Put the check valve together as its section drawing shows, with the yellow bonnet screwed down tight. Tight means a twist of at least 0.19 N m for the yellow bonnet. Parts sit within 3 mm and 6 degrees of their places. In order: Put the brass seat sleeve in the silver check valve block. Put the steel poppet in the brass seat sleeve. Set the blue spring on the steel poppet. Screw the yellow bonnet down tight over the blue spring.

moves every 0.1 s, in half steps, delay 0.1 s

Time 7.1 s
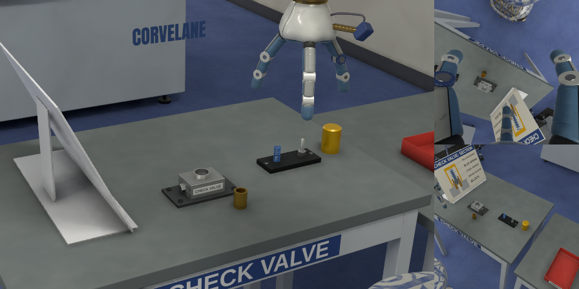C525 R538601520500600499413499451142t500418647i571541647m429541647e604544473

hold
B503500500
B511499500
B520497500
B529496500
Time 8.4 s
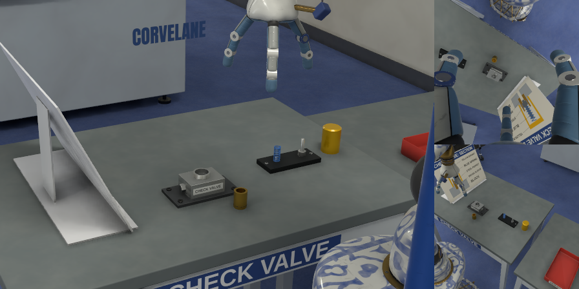C525 R526601549500600499413499451142t500418647i571541647m429541647e592544502

hold
hold
hold
hold
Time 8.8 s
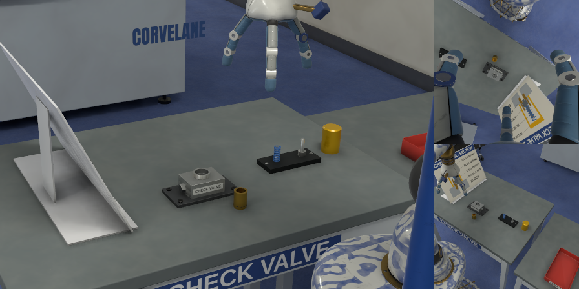C525 R526601549500600499413499451142t500418647i571541647m429541647e592544502

hold
hold
R498512504500502500500t500502500i498499500m502499500
R497528510500506500500t500508500i493496500m507496500
R493550520500512500500t500512500i490494500m510494500
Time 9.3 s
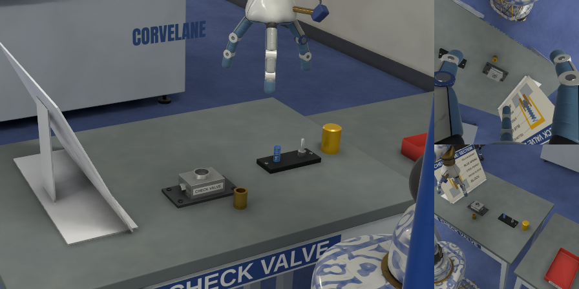C525 R526604550500600499412499453141t500421647i568539647m432539647e591544502

R490572529500516500500t500511500i491495500m509495500
R488586535500520500500t500508500i491495500m509495500
R488590535502520500500t500506500i491495500m509495500
R488592535502520502500t500505500i491495500m509495500
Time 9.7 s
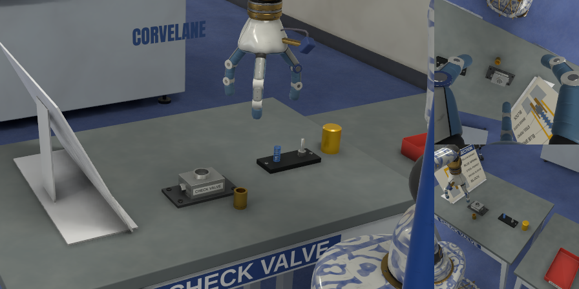C525 R523622557501600499406500466114t500434647i556532647m444532647e584545506

R488592537502522502500t500505500i491495500m509495500
R488592537502522502500t500507500i491495500m509495500
R488594537502520502500t500508500i491494500m509494500
R488594535502520500500t500508500i491494500m510494500
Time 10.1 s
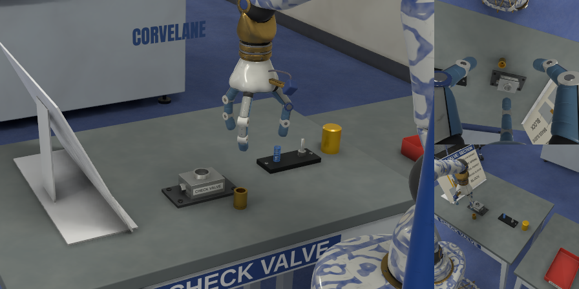C525 R521643565500600499402500482092t500442647i545526647m455526647e573548512

R488592533502522500500t500508500i490494500m510494500
R490590529502520502500t500508500i490494500m510494500
R491582521502518502500t500508500i489494500m511494500e450528525
R495560512502514502500t500510500i490495500m509495500
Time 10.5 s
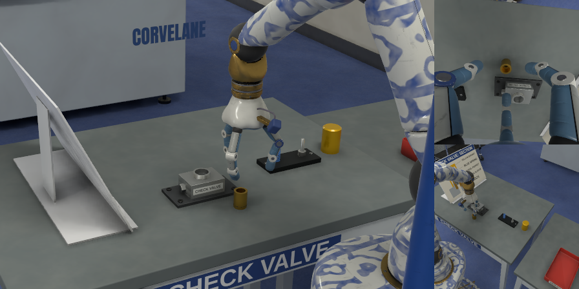C525 R518663572501600499400501497067t500452647i533519647m467519647e560554520

R498538504502508502500t500512499i495497499
R500518500500504502500t500512499i497498499
R500504500t500503499i494497498m506497498
Rt500510497i484491494m516491493
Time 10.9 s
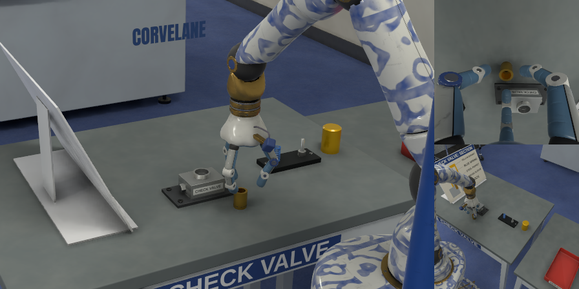C525 R518668572500600500400500501048t500465646i527515646m473515647e558556521

Rt500504501i500500501m500501500
R500502500t500503501m495503502
R498512502
R498522506t500502500i499499501m501499501
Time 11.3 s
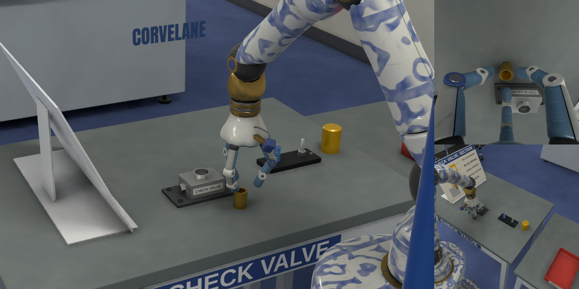C525 R518669572500600500400500501044t500469646i525515647m474515647e557557522

R498526506t500507500i492495500m508495500
R500526502t500512500i489494500m511494500
R500514498t500512500i495497500m509495500
R500504498t500505500i495497500m505497500
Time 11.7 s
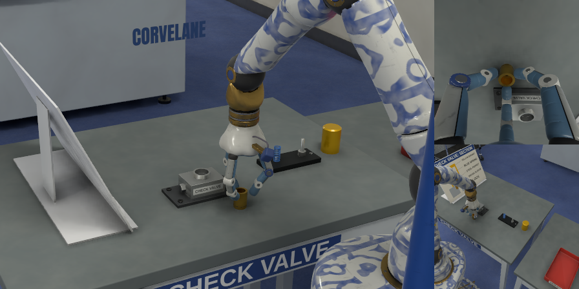C525 R518674573500600500400500501025t500479647i518510647m482510647e555558524

Ri497499499m502499499
Rt500507496i487493493m512493493
Rt500515492i479488487m521488487
Rt500517491i478487486m522487486
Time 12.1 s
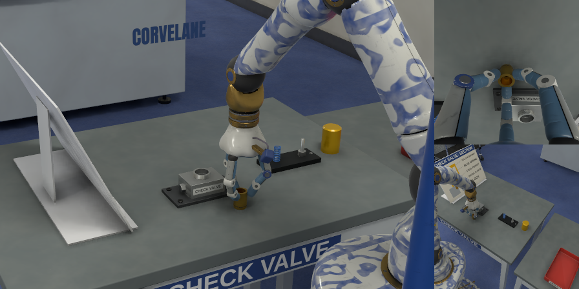C525 R518675573500600500400500501022t500481646i516509646m484509646e555558524

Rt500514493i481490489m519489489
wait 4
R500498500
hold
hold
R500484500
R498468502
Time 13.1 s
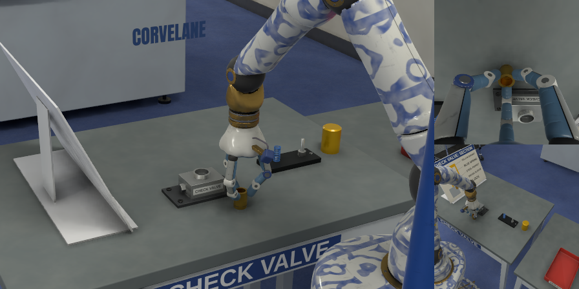C525 R518673573500600500400500501021t500481646i516509646m484510646e555558524

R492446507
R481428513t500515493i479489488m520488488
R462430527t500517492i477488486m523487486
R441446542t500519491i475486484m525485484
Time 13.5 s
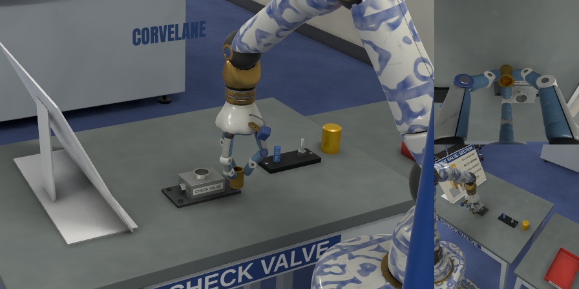C525 R513659576499600500400499501021t500481646i516509646m484509646e558556522

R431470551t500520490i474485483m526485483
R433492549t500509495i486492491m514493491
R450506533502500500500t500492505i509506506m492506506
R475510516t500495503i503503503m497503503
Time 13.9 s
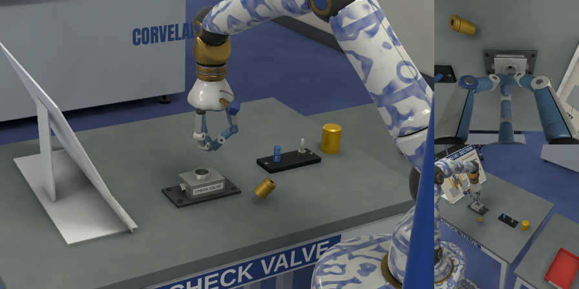C525 R499656586501600500400501501000t500490643i506502642m494502642e549564528

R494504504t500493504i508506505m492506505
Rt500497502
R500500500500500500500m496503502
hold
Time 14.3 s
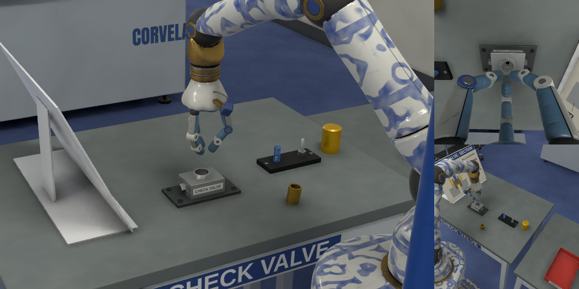C525 R498656586500600500400500501015t500484646i513508646m487508646e548565529

hold
hold
R514502497t500498500i502501500m498501500
R532506494t500493500i506504500m493504500
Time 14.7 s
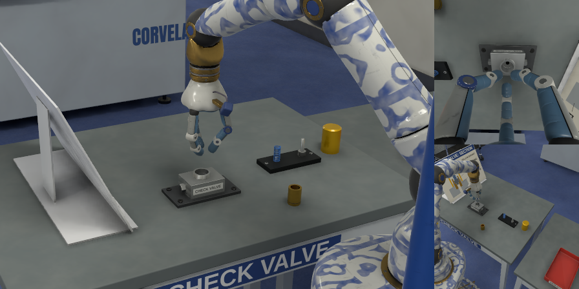C525 R499657586500600500400500501017t500484647i514508647m486508646e549564529

R557510490t500487500i511506500m489506500
R577514485t500487500i511506500m489506500
R591514482t500492500
R599516481
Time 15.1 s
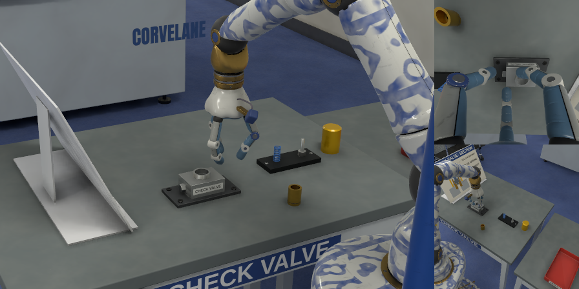C525 R515660583500600501400500501042t500470647i525514647m475514646e557558525

R601518479i502501500
R599518479498500498500
R593520482
R583522485
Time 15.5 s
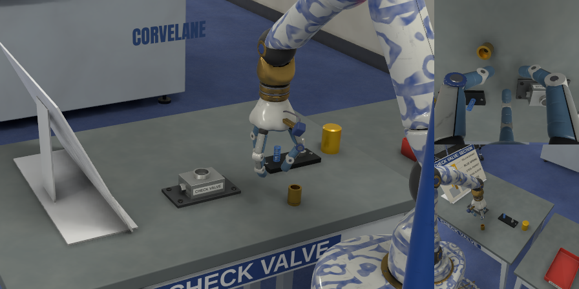C525 R537664579500600500400500501045t500469647i527515647m474515646e568552522

R557520490
R532518494
R514512497
R504502500500500500500
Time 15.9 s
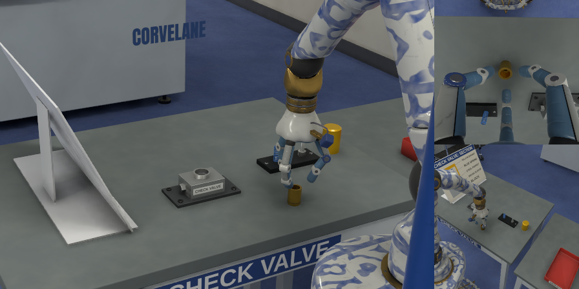C525 R546668577500600500400500501045t500469647i527515647m474515646e571551523

hold
hold
R498512502
R496524506t500503500i497499500m502499500
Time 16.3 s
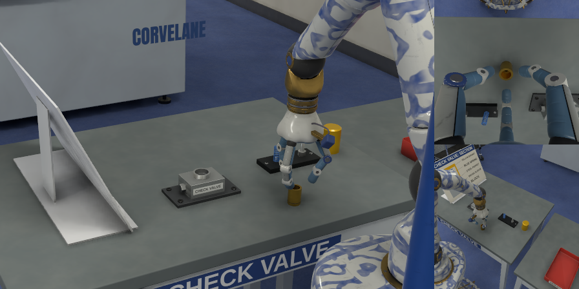C525 R546669578500600500400500501045t500469647i527515647m474515646e571551523

R498528504t500508500i493496500m507496500
R500528502t500512500i489494500m510494500
R500516500t500512500i489494500m510494500
Rt500503499i496497499m504498499
